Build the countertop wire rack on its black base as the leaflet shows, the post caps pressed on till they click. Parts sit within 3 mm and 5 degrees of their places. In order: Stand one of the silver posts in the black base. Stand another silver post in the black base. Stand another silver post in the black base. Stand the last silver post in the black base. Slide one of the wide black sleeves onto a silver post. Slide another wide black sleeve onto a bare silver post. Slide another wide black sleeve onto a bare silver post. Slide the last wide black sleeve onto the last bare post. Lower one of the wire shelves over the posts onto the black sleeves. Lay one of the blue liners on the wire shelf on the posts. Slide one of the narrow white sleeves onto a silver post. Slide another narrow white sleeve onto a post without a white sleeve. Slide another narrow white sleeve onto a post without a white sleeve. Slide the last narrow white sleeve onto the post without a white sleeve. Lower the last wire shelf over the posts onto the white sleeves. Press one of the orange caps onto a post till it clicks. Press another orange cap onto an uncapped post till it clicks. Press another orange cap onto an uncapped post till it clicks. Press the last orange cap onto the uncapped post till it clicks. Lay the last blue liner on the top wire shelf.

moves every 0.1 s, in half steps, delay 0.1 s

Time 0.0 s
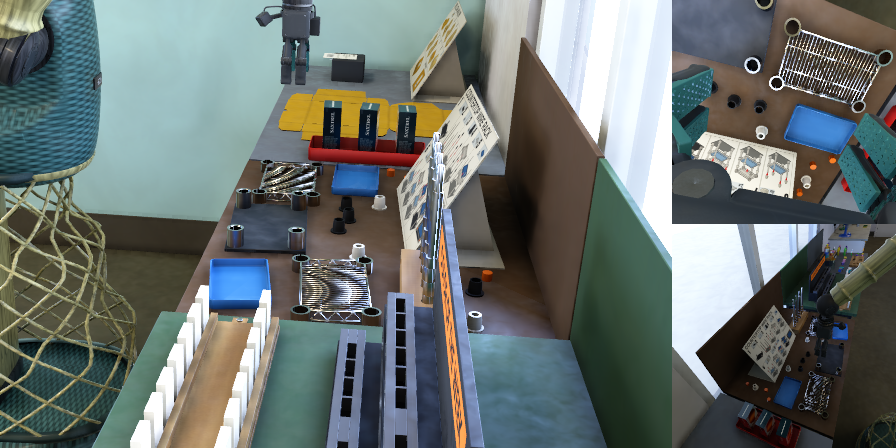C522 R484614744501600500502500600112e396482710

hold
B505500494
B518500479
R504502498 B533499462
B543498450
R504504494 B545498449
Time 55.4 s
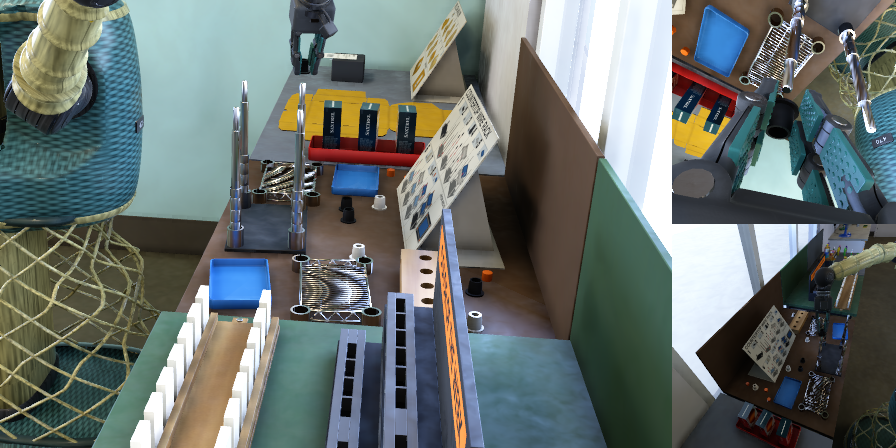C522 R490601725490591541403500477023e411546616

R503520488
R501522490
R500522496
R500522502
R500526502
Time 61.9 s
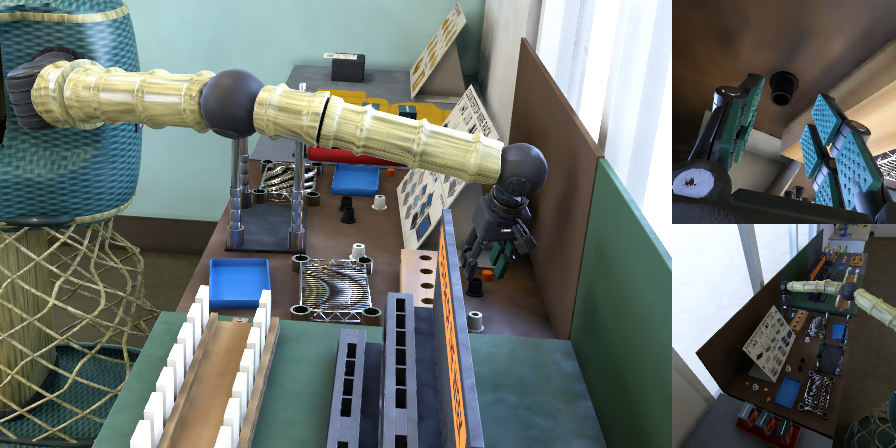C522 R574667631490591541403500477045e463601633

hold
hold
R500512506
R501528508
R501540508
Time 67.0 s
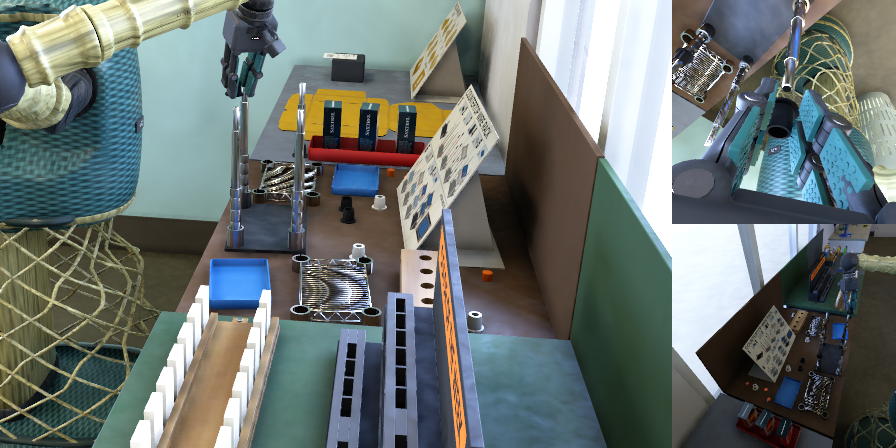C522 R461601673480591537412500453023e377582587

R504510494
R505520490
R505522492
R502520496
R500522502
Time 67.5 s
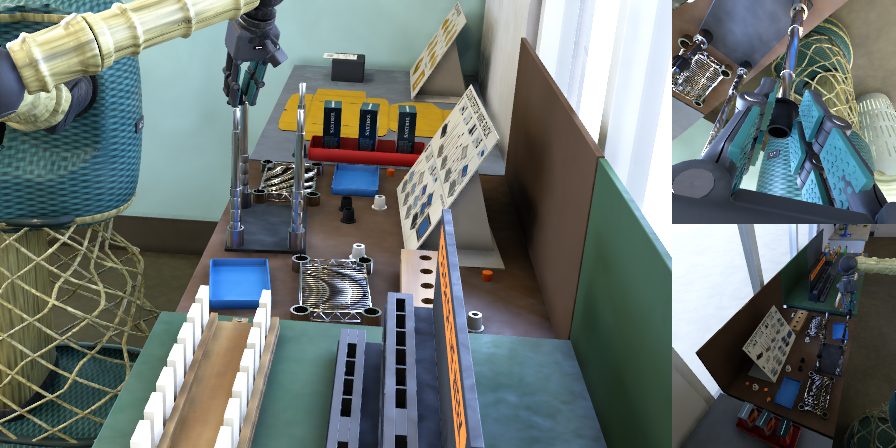C522 R462606671480591538412500453023e377585586

R500526502
R500536502
R500544502
R500542500
R500534500
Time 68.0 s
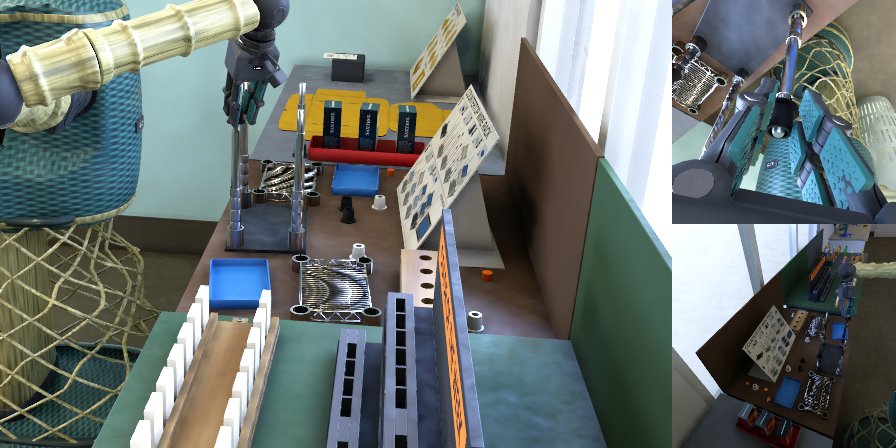C522 R462616671480591537412500453023e376589584

R500530502
R500536502
R498554502
R498570502
R500576500
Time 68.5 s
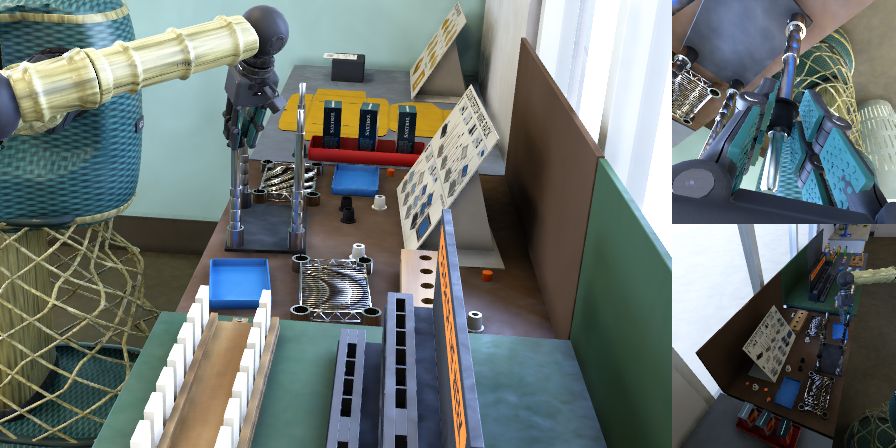C522 R462627671480591537412500453023e375593583

R500574500
R500564502
R500548502
R500532500
R500520502
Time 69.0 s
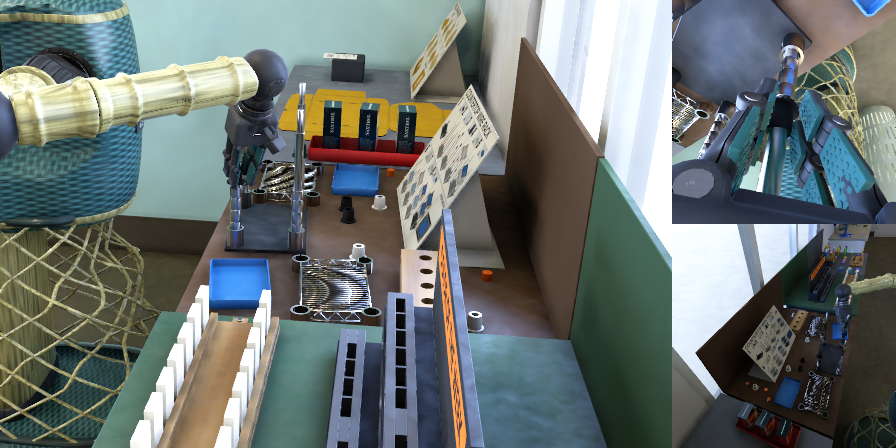C522 R462645671480591537412500453023e375599582

R500510502
hold
hold
R500502500500500500517
hold
hold
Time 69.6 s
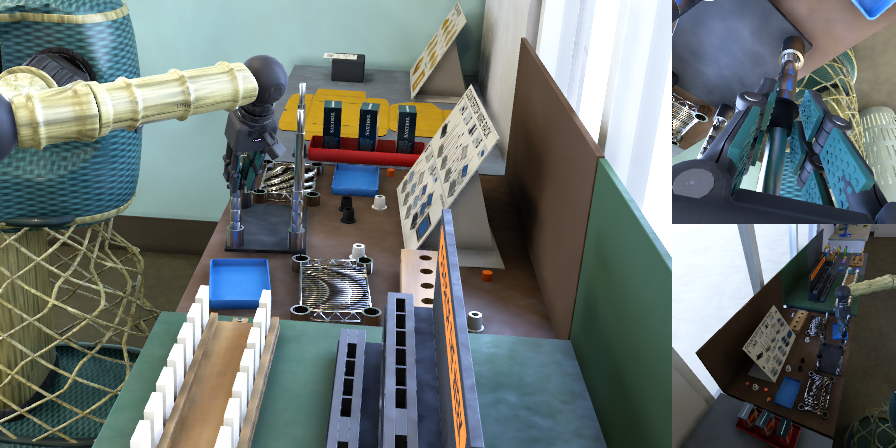C522 R462647671480590538412500453031e374600582

hold
R502490498
R505476492
R511456481
R514436475
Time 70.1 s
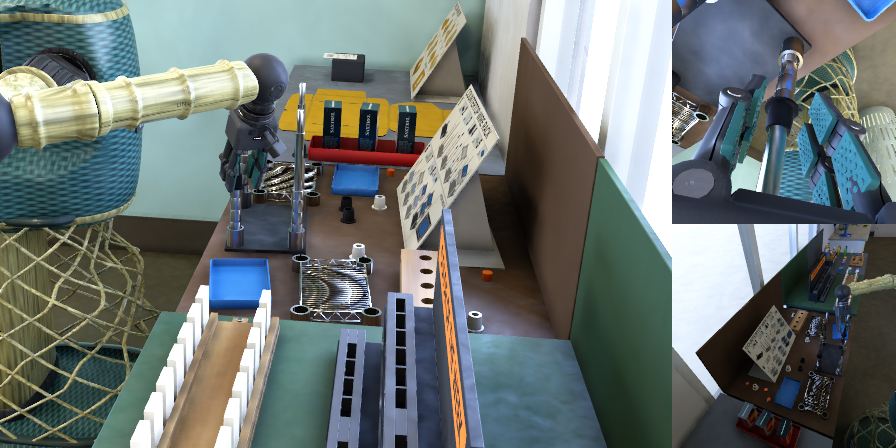C522 R463644670480591538412500453040e374600582

R514432473
R512444477
R519464483
R531482484498500500500
R551498484494502498505e533472510
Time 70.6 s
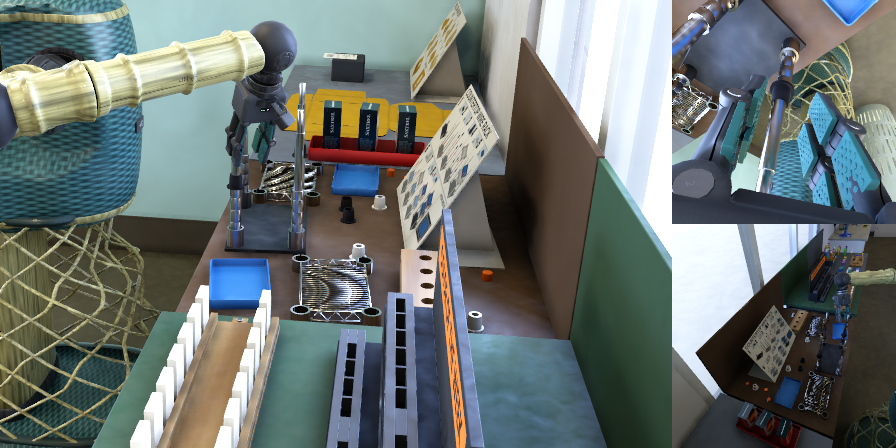C522 R468629662480591538412501453040e376594583

R575512481488506495500
R593524484481510489500
R601530489473514486500
R602532503469516484500
R602532521467516484500
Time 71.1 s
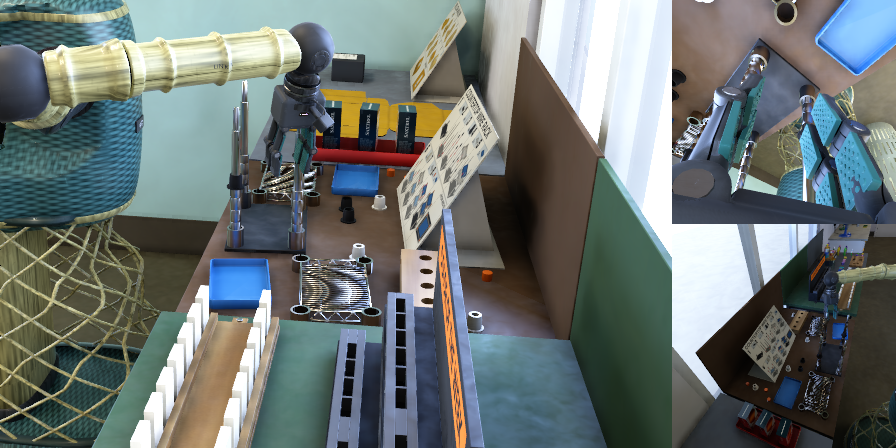C522 R491634658490597523408500461045e392579591

R589532544467516486500e590430558
R571530567467514486500e593430568
R554528586465514486500e594426580
R537526598465516488500e595424594
R523526603467516490500e591426604
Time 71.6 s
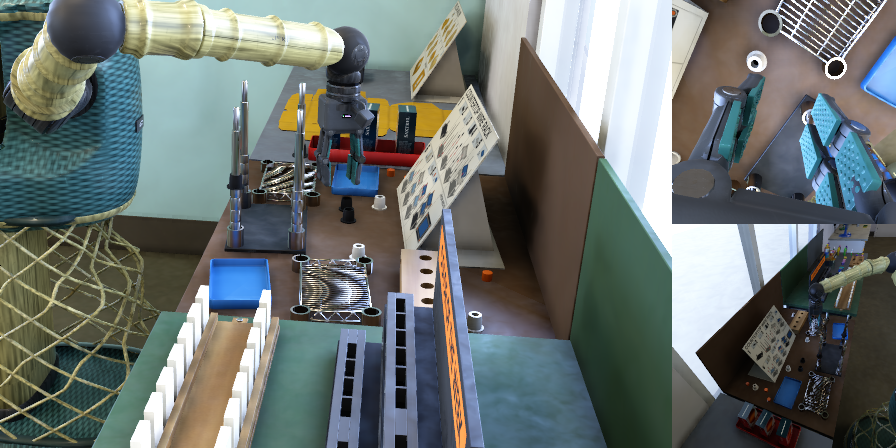C522 R511643674502600492403500474045e418558611

R515528605467516490500e594432618
R511530603467514492500e595440628
R507530600468514494500e595462626
R505530598468514494500e593480628
R504532594468514496500e588484640
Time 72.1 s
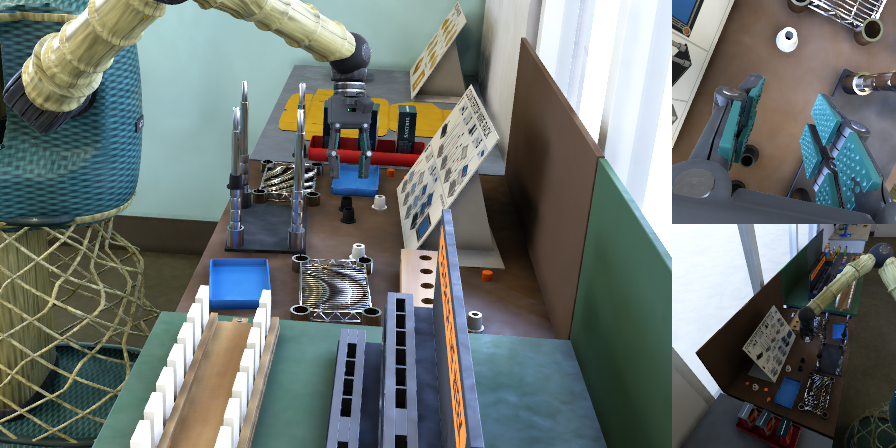C522 R515650702505592461401500489045e444545646

R505532596468514498500e583488653
R501534600470514498500e579502657
R500536594474514498500e568514646
R502536580482510499500e552522617
R500532564490504501500e536524582
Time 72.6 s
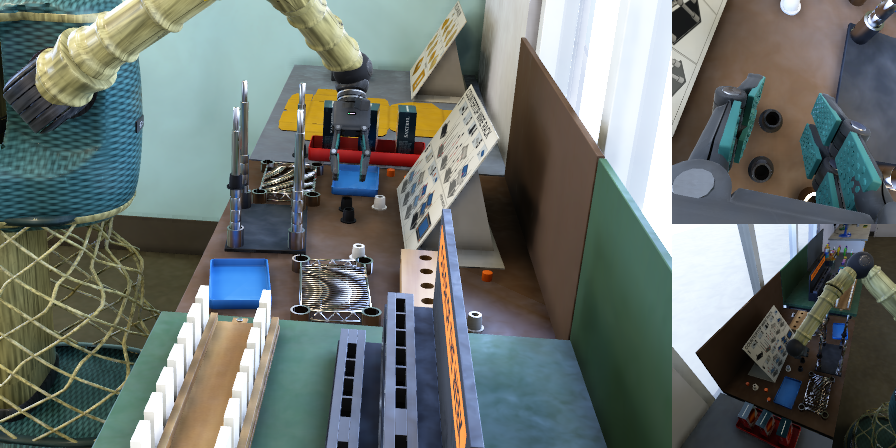C522 R516660728499577437400501502045e464546685

R499524540e523518547
R500518522500500500500e513512521
R501508508
hold
hold
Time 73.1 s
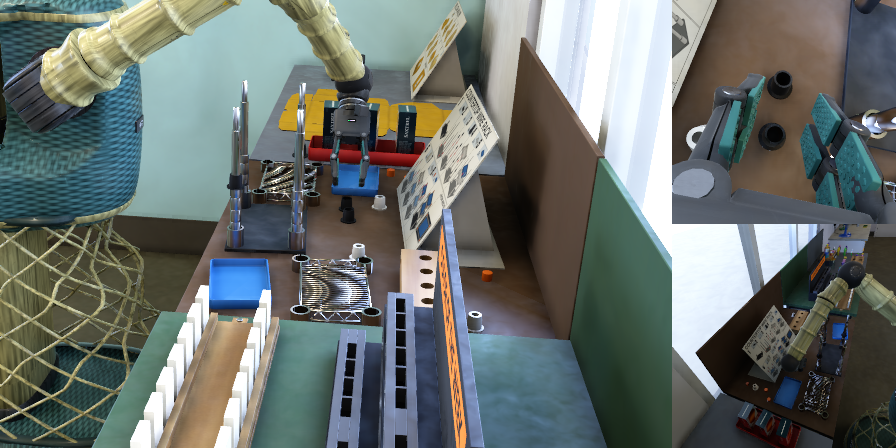C522 R516665736498575434400500503045e467549692

hold
R498516502
R498530504
R498540502e517524509
R498542502e517526507
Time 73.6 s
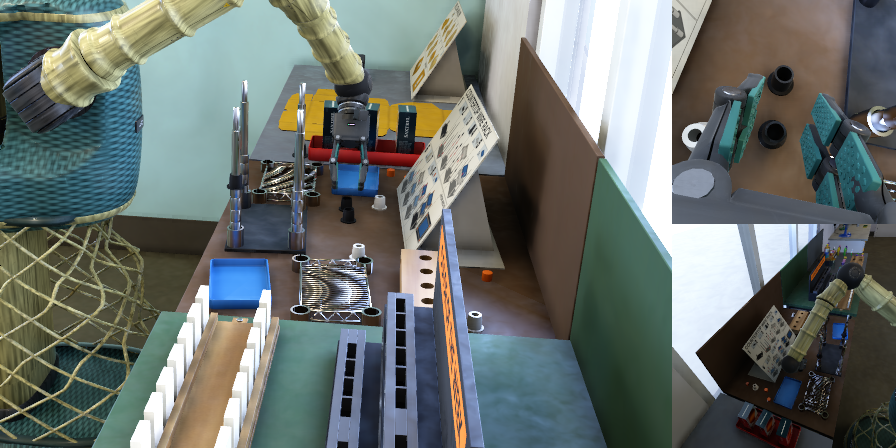C522 R516669736498576434400500503045e470552693

R500534500e515522507
R500524502e510514503
hold
hold
R500500500
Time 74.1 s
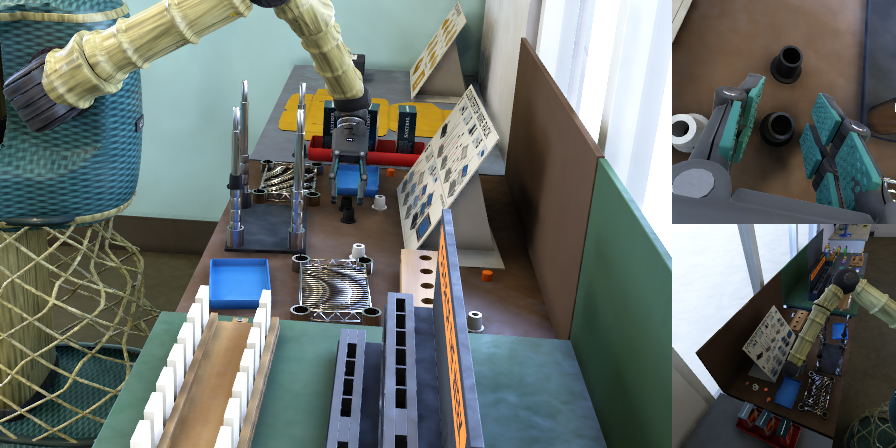C522 R516676736498575434400501503045e472556694

R500500500500500500474
hold
hold
hold
hold
R500500500500500500493
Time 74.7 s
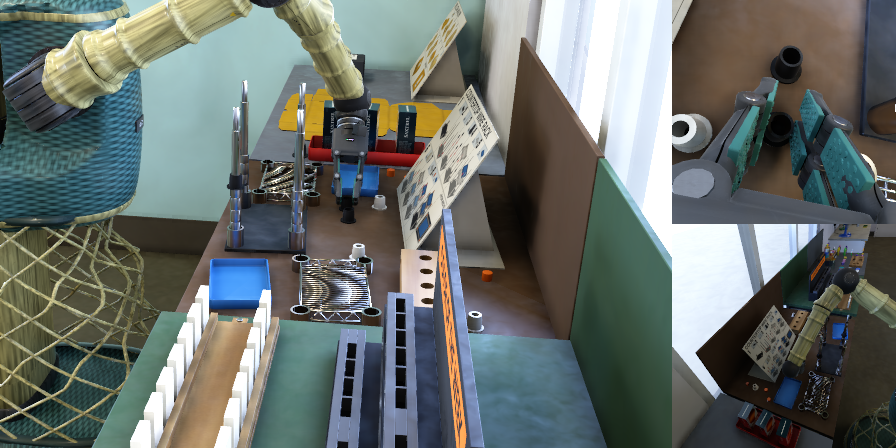C522 R516676736498576434400501503024e472556694

R500492498500500500504
R500478498
R497458490
R494440478e472464472
R494426468e463458458
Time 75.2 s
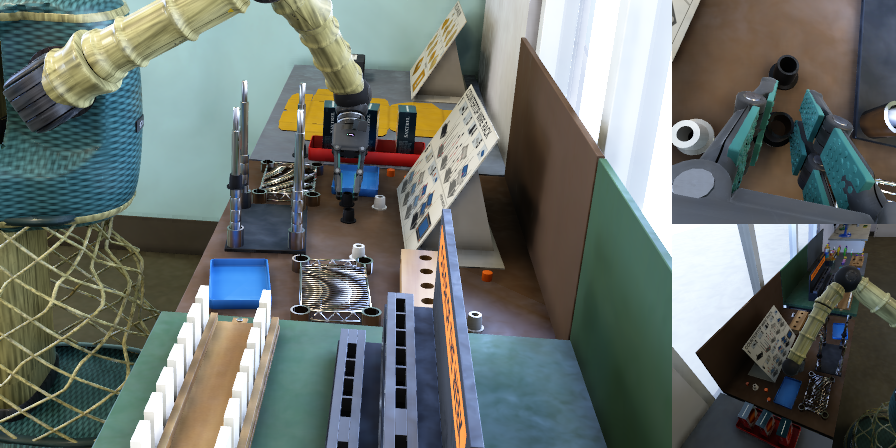C522 R515670735499576434400501503024e468550691

R493416458e457454453
R493412456e453452451
R493412454e451454453
R491412453e449456453
R489414451e445458454
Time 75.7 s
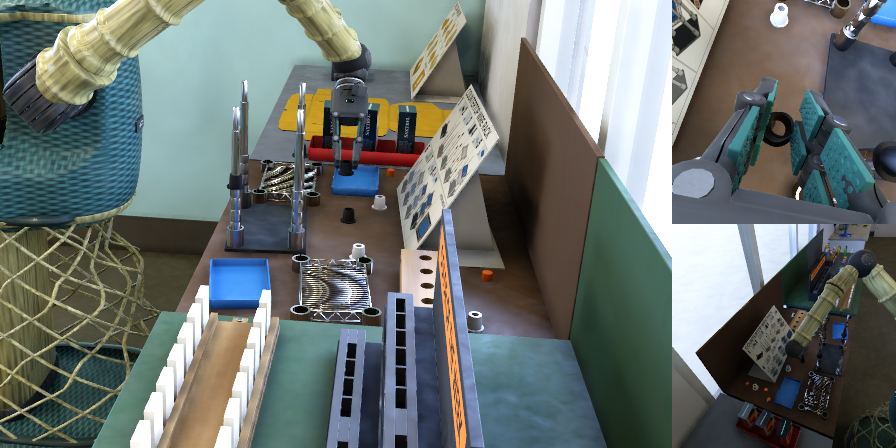C522 R513647723499576435400501503024e454537677

R480418449e443460452
R468424448e438464448
R462426444e434466444
R460428445e432470445
R462426444e432472447
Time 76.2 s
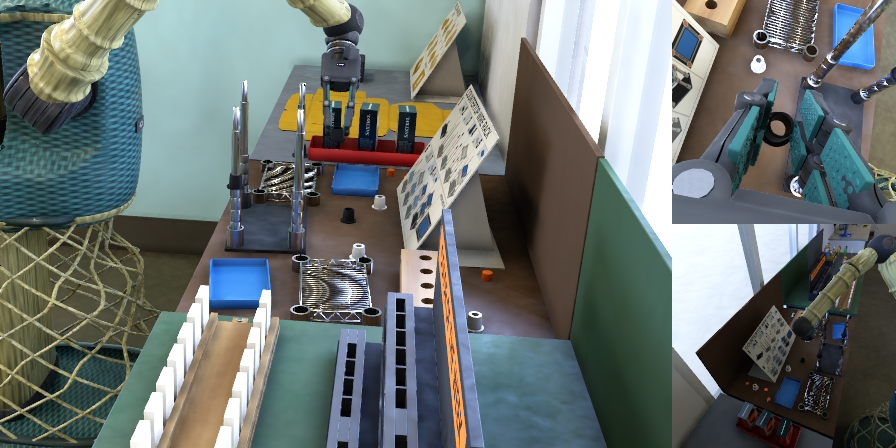C522 R506625708499576435400501503024e436527661

R460428445e430476447
R460428445e430480447
R460432445e430484449
R464438446e435490454
R469448454e443494462
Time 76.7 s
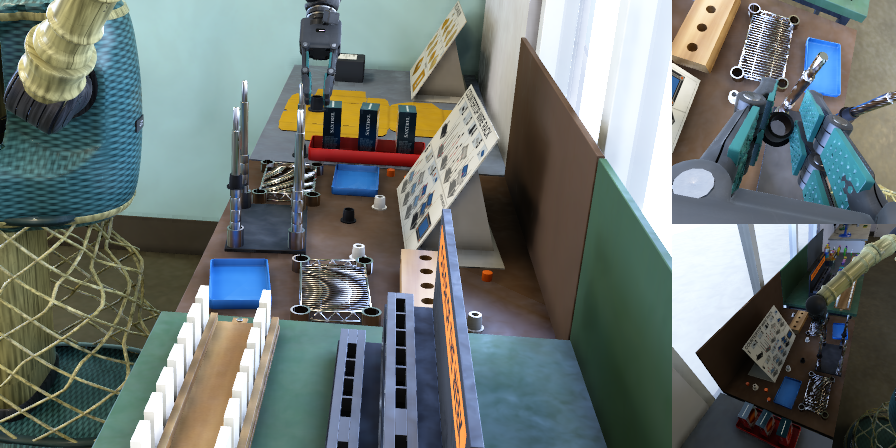C522 R495605693499576435400501503024e416522646

R477464463e458498471
R486480473e474500478
R493490484
R498496494
R498500500
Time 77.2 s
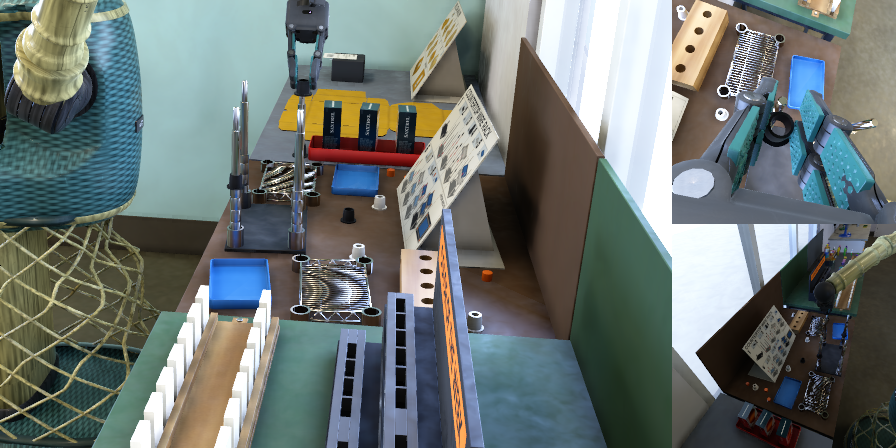C522 R490598685498576435400500503024e410522641

hold
hold
R501504484
R500508468
R497512460
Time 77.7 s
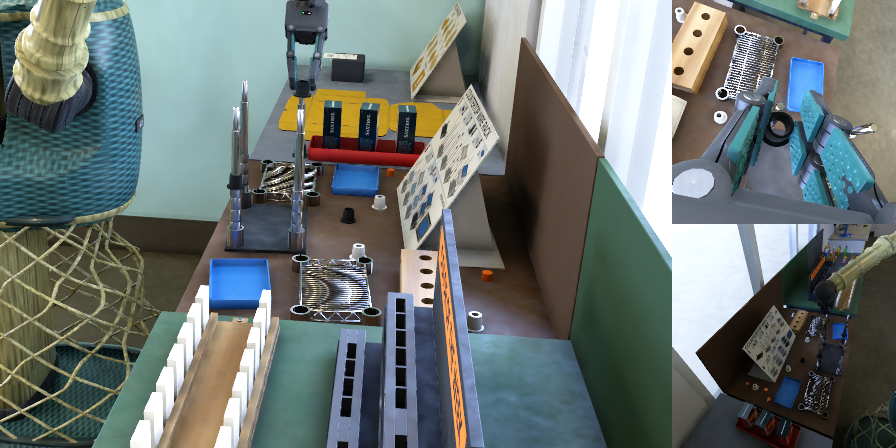C522 R490599681498576435400500503024e408523638

R498514464e490518473
R498514478e497516480
R499518492e503508492
R500522500e508506497
R500526500e512508497
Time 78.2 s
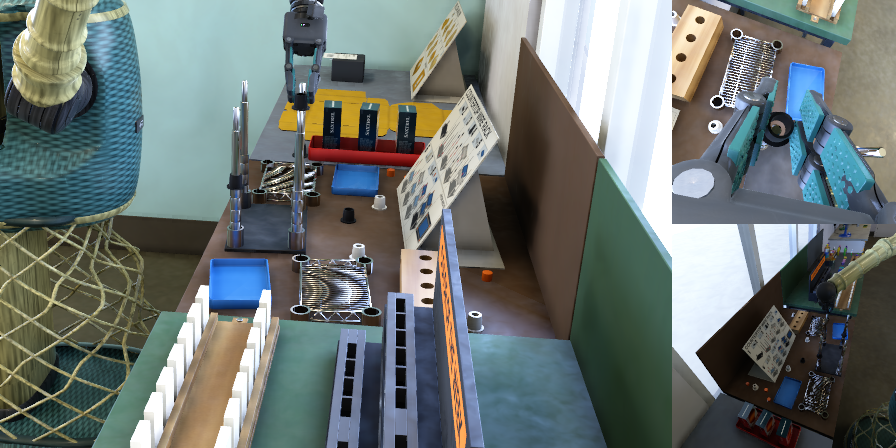C522 R489604676498576435400500503024e407526634

R500538500e516510497
R500546500e518510499
R500540502e516510499
R500532502e514510497
R498532500e514510497
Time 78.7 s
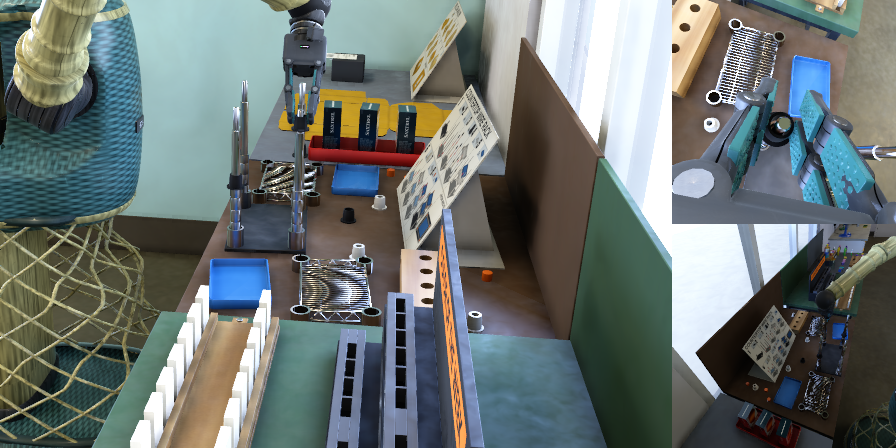C522 R490615676498576435400500503024e412529633

R500538500e516510499
R500554502e524516500
R500570502e532522500
R500578500e538524499
R500576500e538524501
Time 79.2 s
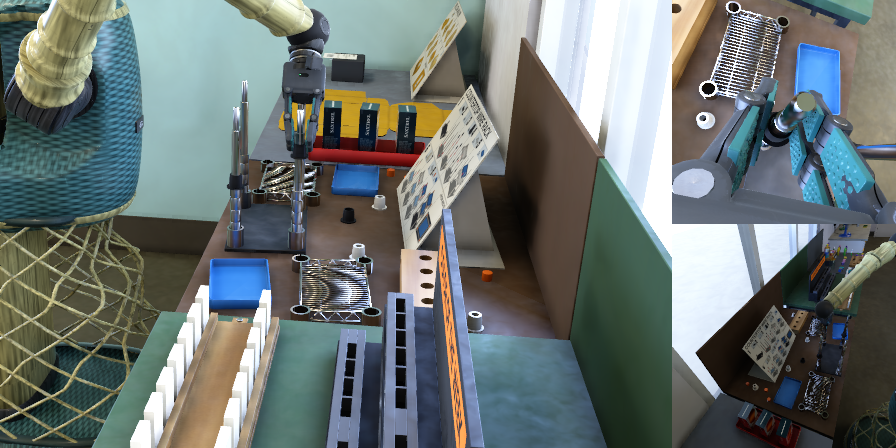C522 R490631675498575434400500503024e420534633

R500564502e532522502
R498548502e524518500
R498532502e516512501
R500522500e510508501
Re506506500
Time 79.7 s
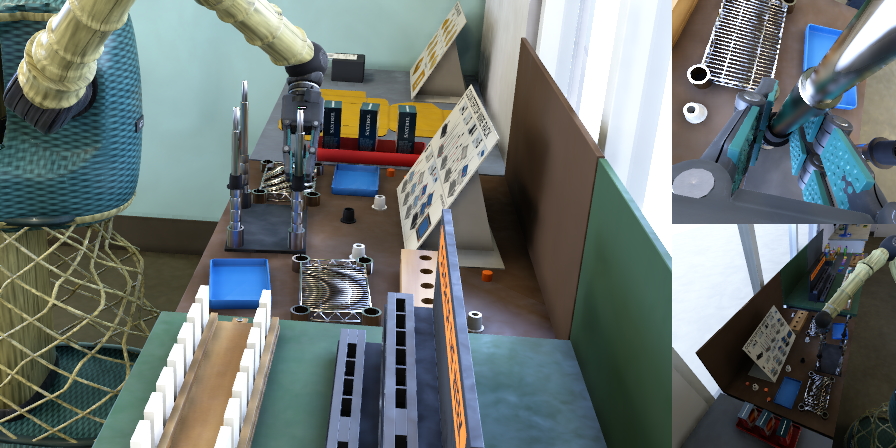C522 R490643676498575434400500503024e425538634

R500504502
hold
hold
R500504500500500500516
hold
hold
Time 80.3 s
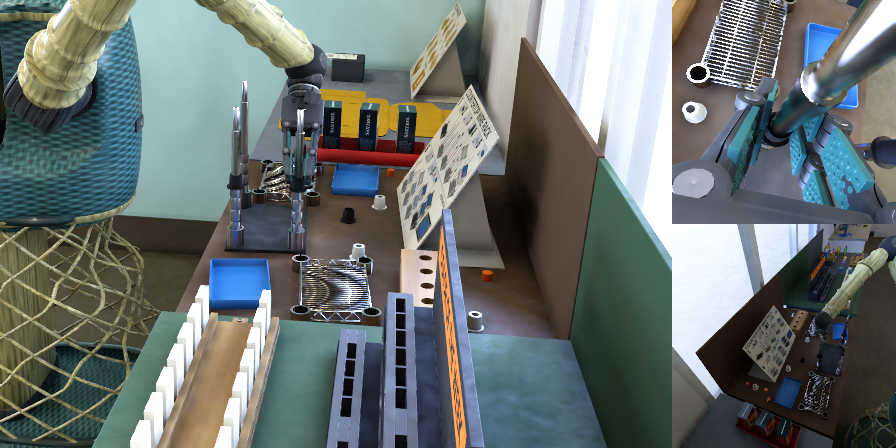C522 R490644676498575434400501503025e426538634

hold
R500494502
R501486512
R500476524
R501462540
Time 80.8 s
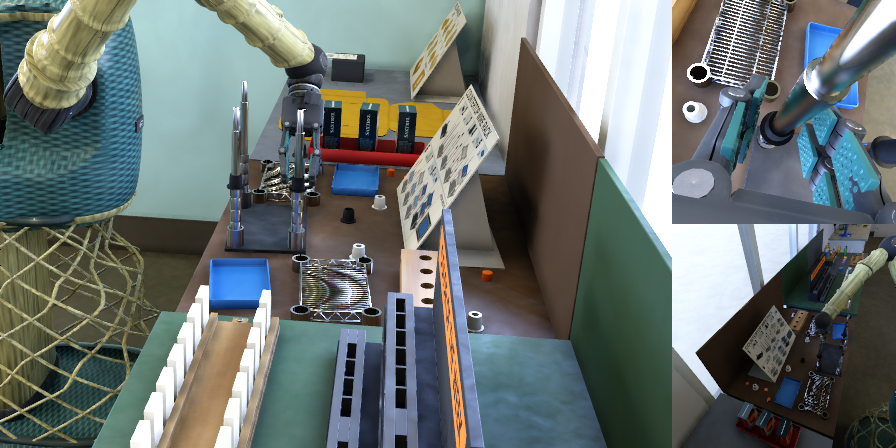C522 R490643677498575434400501503040e426536636

R501452550e502478528
R501454546
R502466536
R516480527
R531496520500504500505
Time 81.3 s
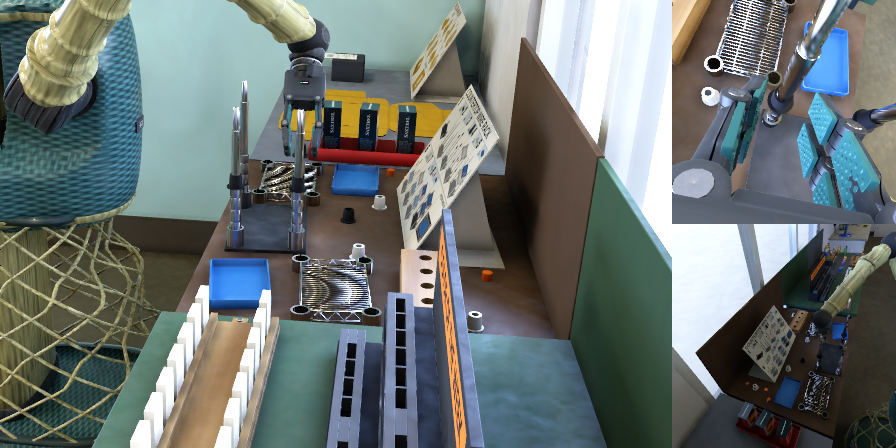C522 R490632688499575434400501503040e427531642

R553516518500508500500e546514531
R568532523500512500500e565526542
R569548535500516500500e576530555
R562558550500516500500e580534563
R546562561500516500500e577536567
